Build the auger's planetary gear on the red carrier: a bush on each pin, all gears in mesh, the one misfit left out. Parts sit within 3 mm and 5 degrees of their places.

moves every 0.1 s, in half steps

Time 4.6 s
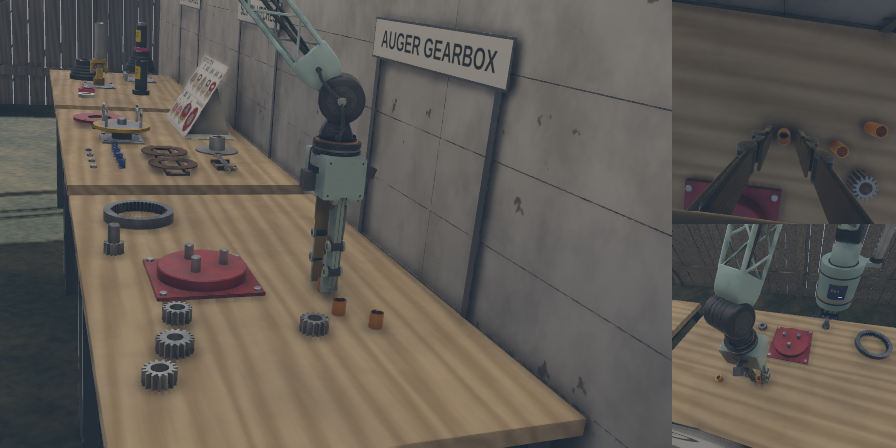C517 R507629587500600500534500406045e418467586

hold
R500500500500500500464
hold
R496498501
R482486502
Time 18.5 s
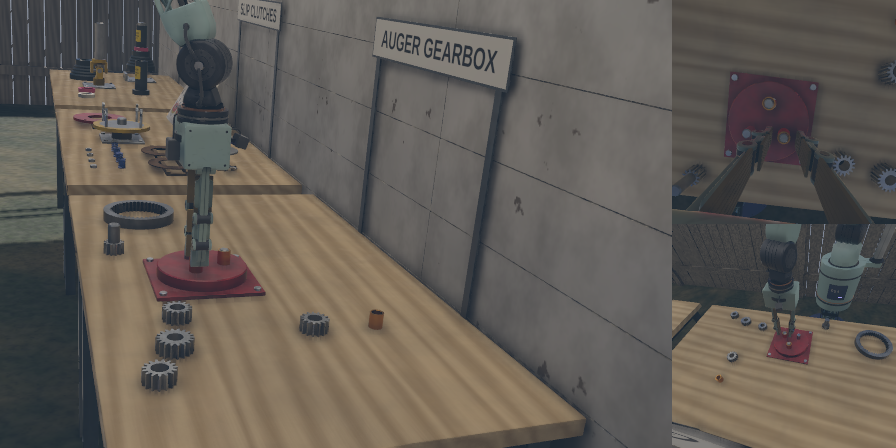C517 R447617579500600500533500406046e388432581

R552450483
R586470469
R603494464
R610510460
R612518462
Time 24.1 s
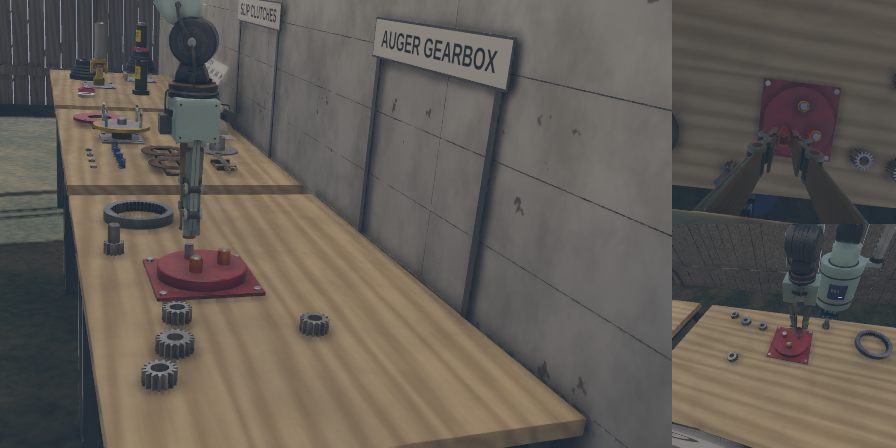C517 R440612595501600499533499406024e379425592

hold
hold
hold
hold
R500502502
R500506502
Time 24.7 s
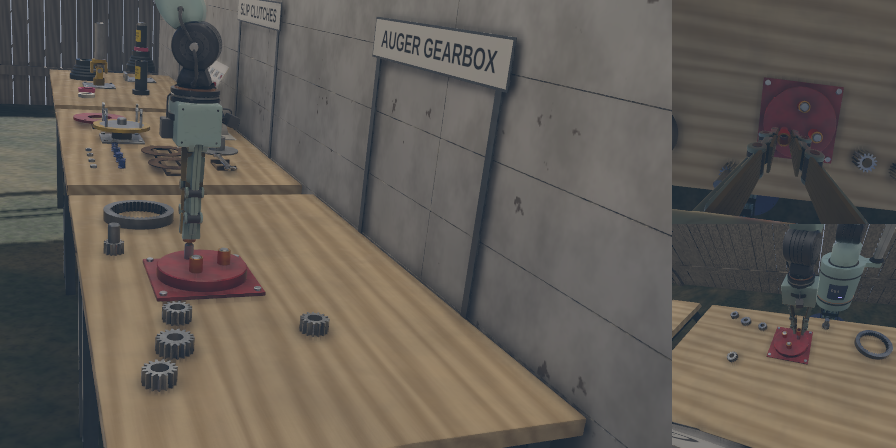C517 R440613595500600500533500406024e381426592

R500510502
R500510500
R500510500
R500512500
R500512500
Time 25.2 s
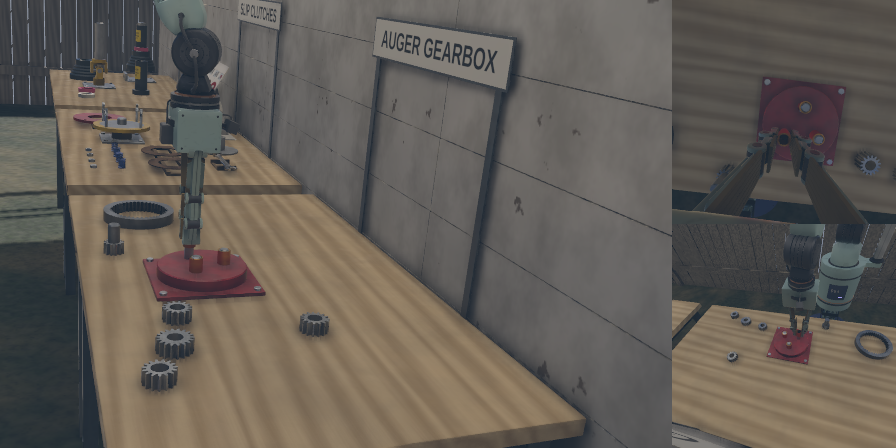C517 R440616595500600500533500406024e383428592

R500512500
R500512500
R500512500
R500510500
R500510500
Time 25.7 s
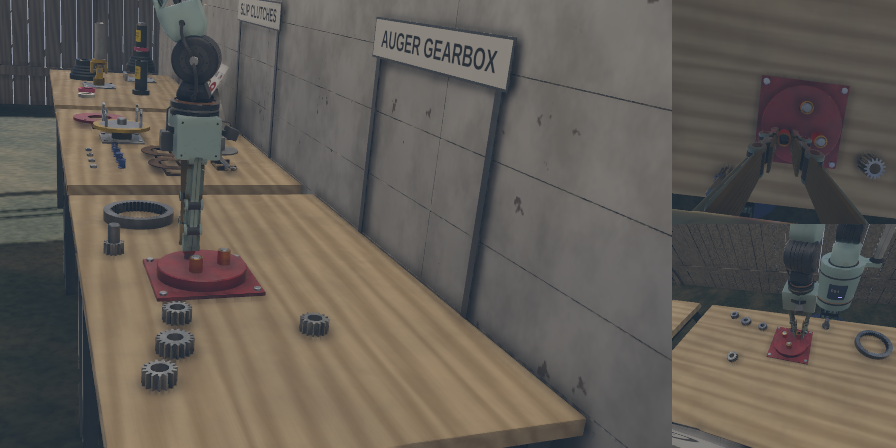C517 R440619595500600500533500406024e385430592

R500512500
R500512500
R500510500
R500508500
R500506500
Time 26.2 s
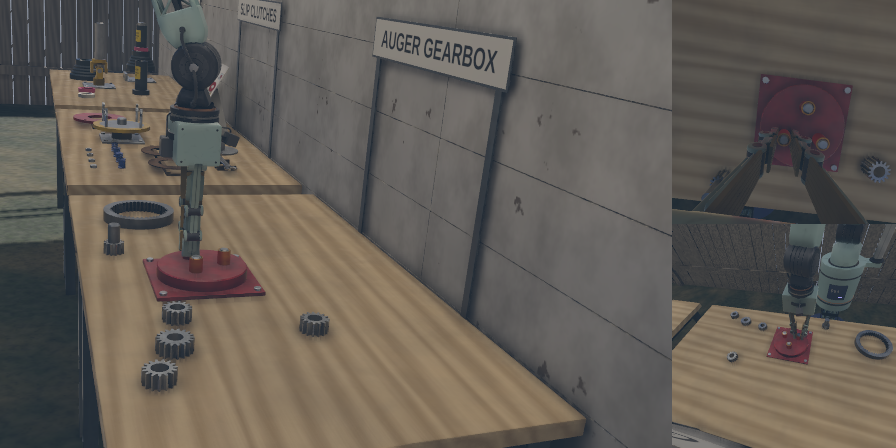C517 R440622595500600500533500406024e387432592

hold
hold
R500502500500500500540
R500502500500500500540
R500502500500500500540
R500502500500500500539
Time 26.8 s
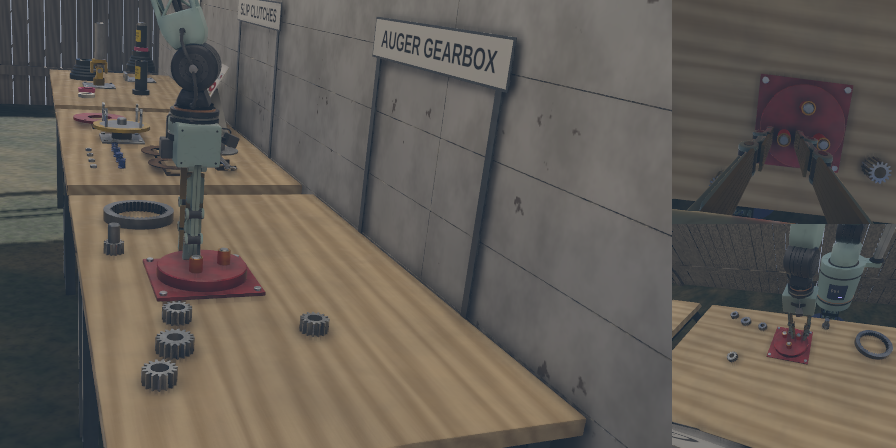C517 R440622595500600500533500406050e388432592

hold
hold
hold
hold
R500490500
R500468498
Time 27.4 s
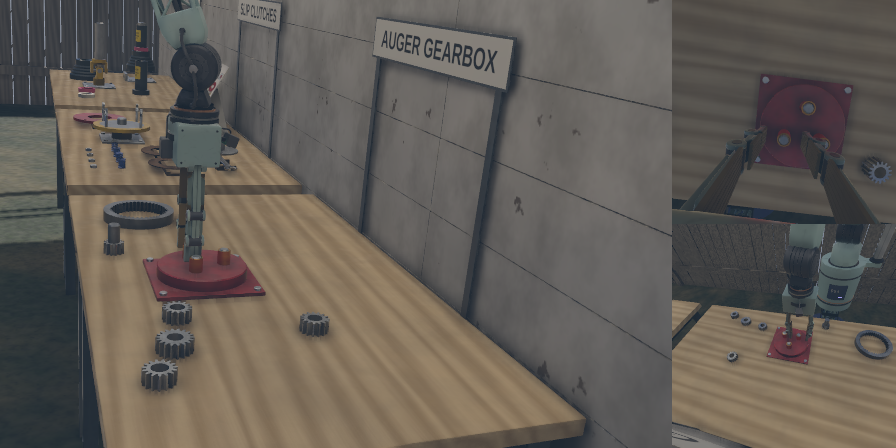C517 R440622595500600500533500406068e387432592

R500452482
R505454446500502500500
R510470412
R510488396500504502500
R510498394500506500500
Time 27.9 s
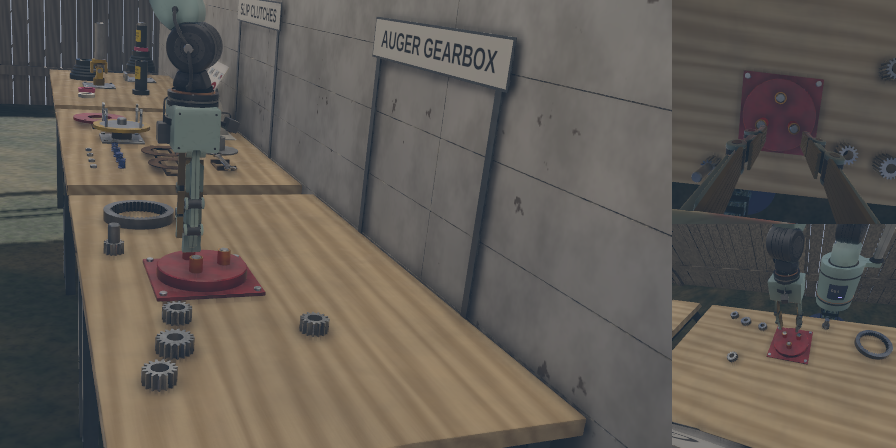C517 R442613582500600501532500405068e381427581

R510502392498506500500
R510502392
R510504392496504501500
R508512394496506499500
R510526402496506499500
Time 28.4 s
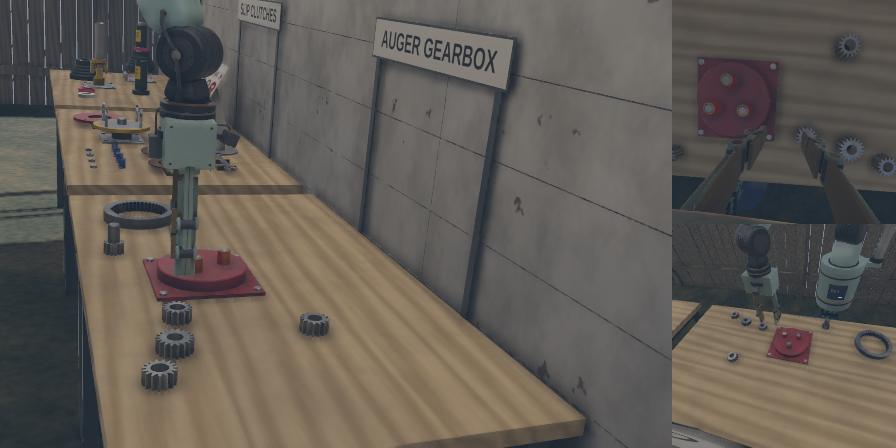C517 R444613551500600502528502404068e382430564

R506538423
R505544456
R501538484496502499500
R499522496
hold
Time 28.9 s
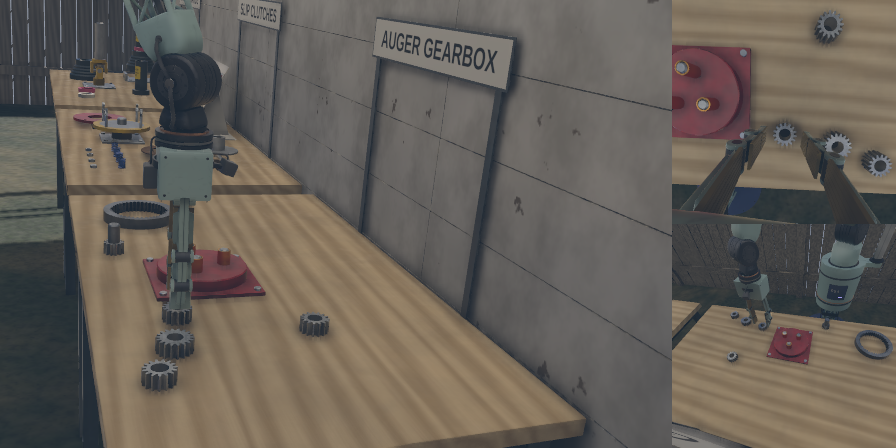C517 R445622540500600501525501403068e388436556

R500500500
hold
R500508500
R500522500
R502534500
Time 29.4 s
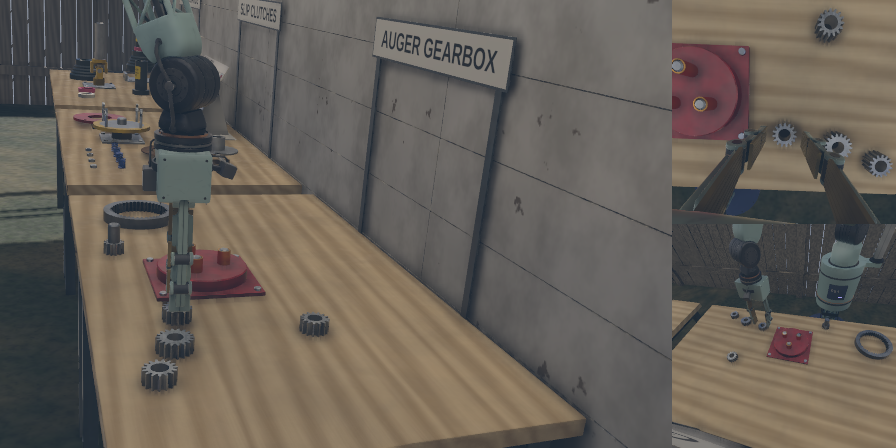C517 R445624540500600500525500403068e389437556

R502534500
R500524500
R498512500
hold
hold
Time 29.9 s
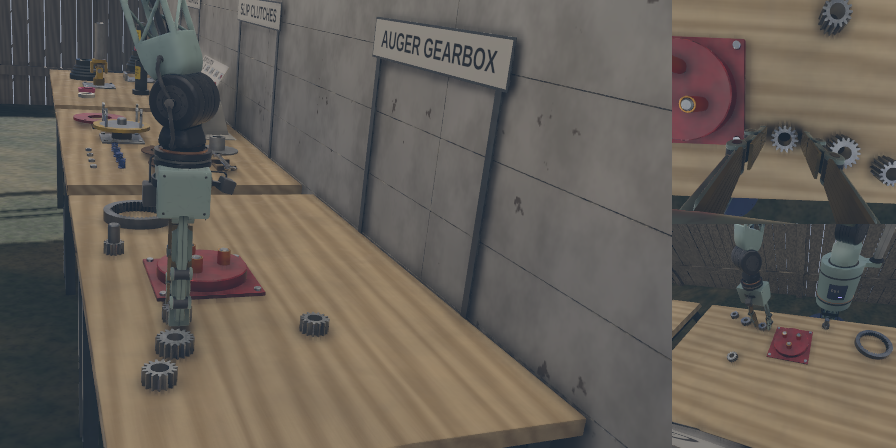C517 R445630540500600500525500403068e392441555

R502500500500500500460
R502500500500500500460
R500500500500500500460
R500500500500500500460
R500500500500500500490
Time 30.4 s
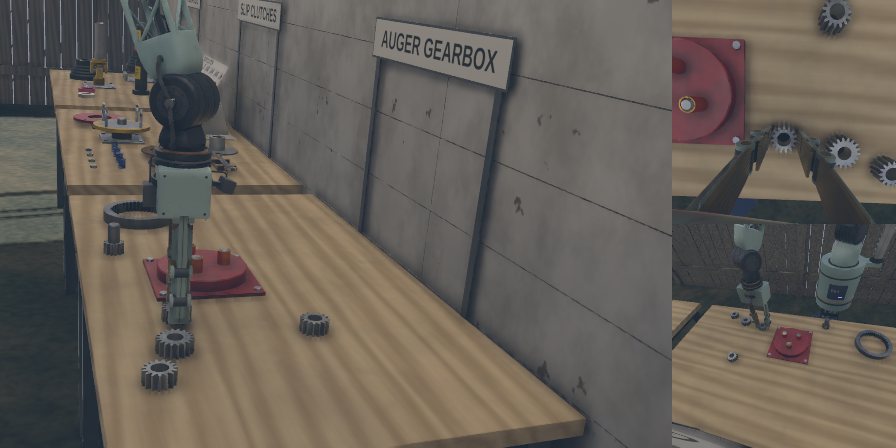C517 R445630540500600500525500403049e392441555

R500500500500500500490
R500498500500500500490
R500482500
R500460500
R501436512
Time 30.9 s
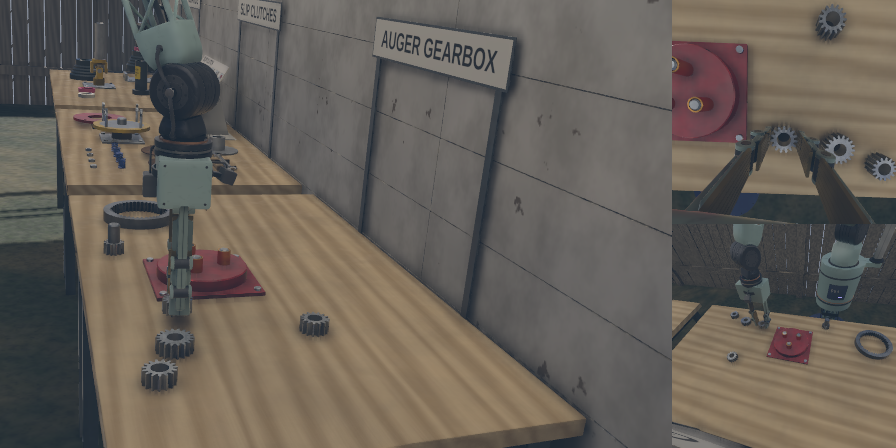C517 R445624540500600500525500403049e390438556

R500422531
R502434559
R503458583
R504482597
R501486602
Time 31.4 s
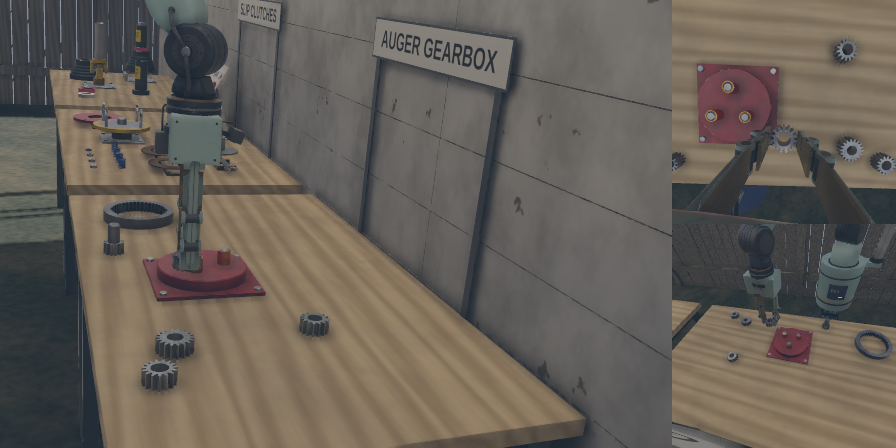C517 R446612559500600498525498403049e382429569

R503492600
R502498594
R501506571
R502514547
R503512522
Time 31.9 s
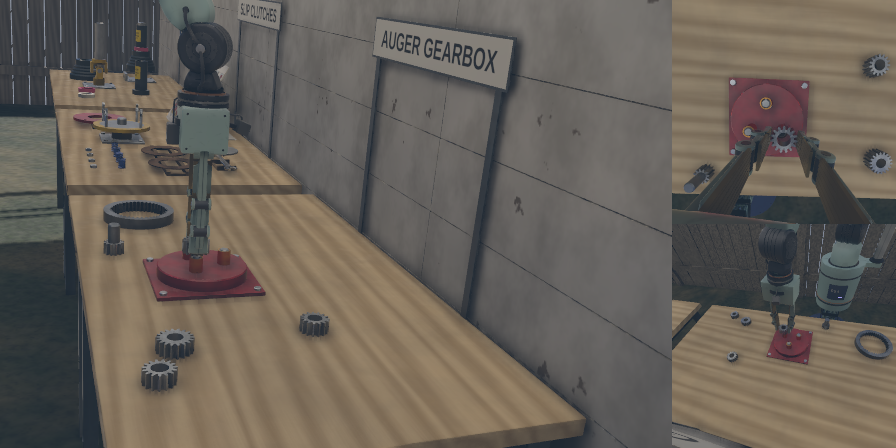C517 R446613578500600499525499403049e383428582

R500506508
hold
hold
R500500500500502500500
R500502500
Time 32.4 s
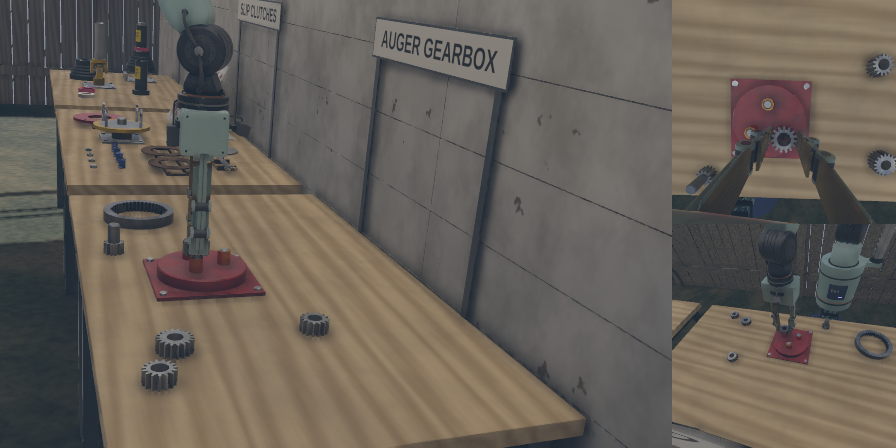C517 R446613579500600500525500403049e384429581

R500504500
R500506500
R500510500
R500512500
R502510500
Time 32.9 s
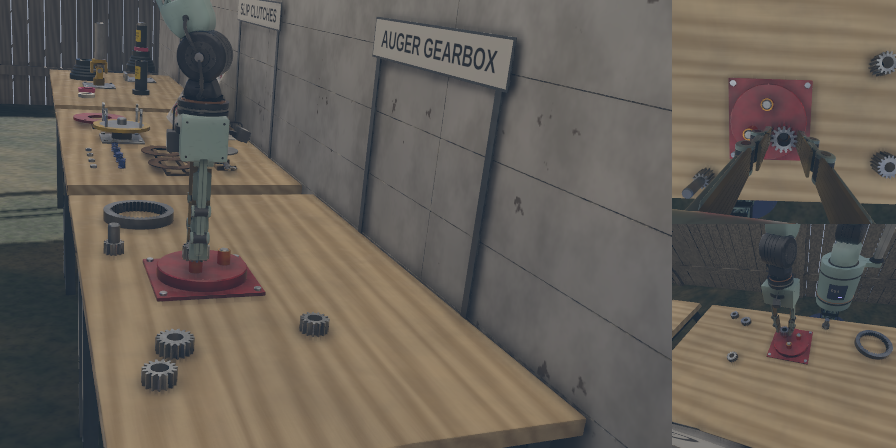C517 R446616579500600500525500403049e385430581

R500508500
R500510500
R500512500
R500512500
R500510500
